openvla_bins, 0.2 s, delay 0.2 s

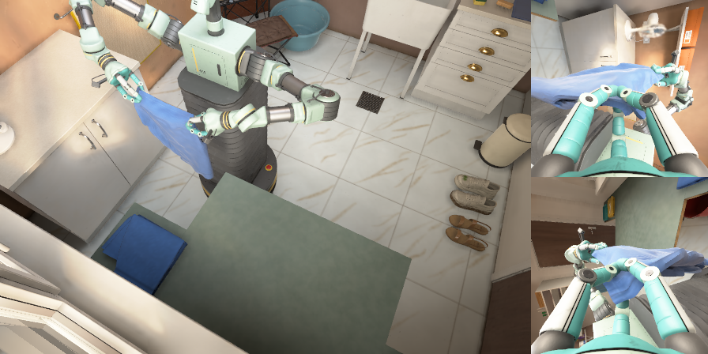R -458 -289 1192, 67 74 6, -2 -5 100, 0, tips 0 -4 146, 8 -2 147, -4 10 148. L -270 -186 1172, -89 2 46, -45 -17 -88, 1, tips 0 2 147, 4 -6 148, -12 -9 146. Base. Camera 2183, 0 -49 -87

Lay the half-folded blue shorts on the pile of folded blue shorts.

129 127 128 128 128 128 84 128 128 128 128 128 128 128 128 128 129 128 128 128 128 128 74 128 128 128 128 128 128 128 128 128 165 128 128
